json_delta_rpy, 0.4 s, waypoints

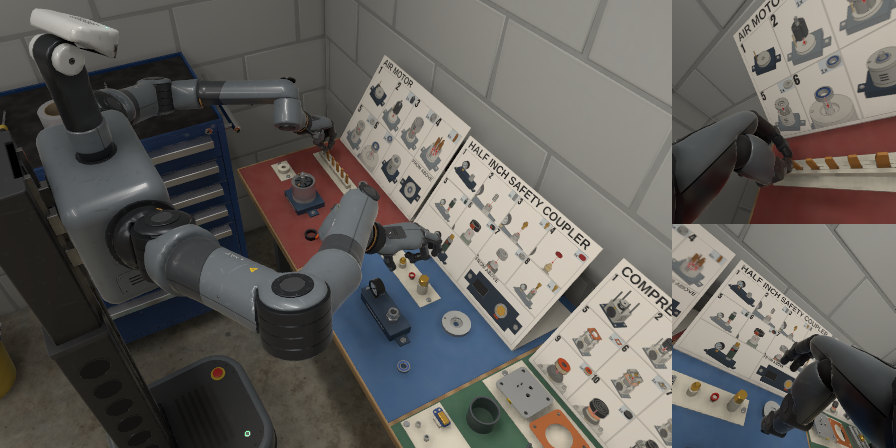R 555 -286 998, 33 -8 -94, 90 -26 34, 78, tips 17 -1 123, 28 94 125, 6 94 125, -13 40 67. L 658 263 893, 15 1 -99, -90 -42 -14, 0, tips 18 -44 121, 25 -58 122, 6 -44 75, -13 -40 67. Base. Camera 28 -845 1861, 36 60 -71, 86 -52 0

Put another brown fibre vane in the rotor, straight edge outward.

{"right": {"position": {"x": -0.3, "y": -0.1, "z": 0.2}, "thumb": {"thumb_x": 0.0, "thumb_y": -0.5, "thumb_z": 0.0}, "index": {"index_x": 0.1, "index_y": 0.1, "index_z": 0.0}, "middle": {"middle_x": 0.0, "middle_y": 0.2, "middle_z": 0.0}, "ring": {"ring_x": -0.2, "ring_y": 0.0, "ring_z": 0.1}}, "left": {"position": {"x": -49.6, "y": -43.9, "z": 78.7}, "rotation": {"roll": 0.2, "pitch": 0.3, "yaw": 0.0}, "thumb": {"thumb_x": 2.6, "thumb_y": -8.4, "thumb_z": -3.4}, "index": {"index_x": -0.1, "index_y": 6.0, "index_z": -2.1}, "middle": {"middle_x": 0.0, "middle_y": 0.0, "middle_z": 0.1}, "ring": {"ring_x": -0.2, "ring_y": 0.0, "ring_z": -0.6}}}
